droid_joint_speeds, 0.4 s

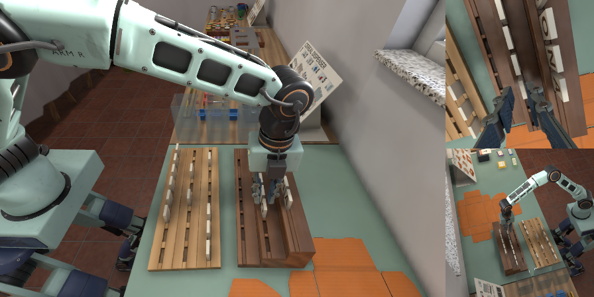R joints 18 40 29 80 -21 64 -76, 604 8 136, 1 0 -100, 100 1 1, 22. Torso joints 268. Base. Camera 518 -292 580, -3 72 -69, 100 3 -2

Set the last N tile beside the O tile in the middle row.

[0.12, -0.47, 0.11, 0.63, 0.15, -0.17, 0.04, 0.84, 0.000, 0.000, 0.000, 0.000]
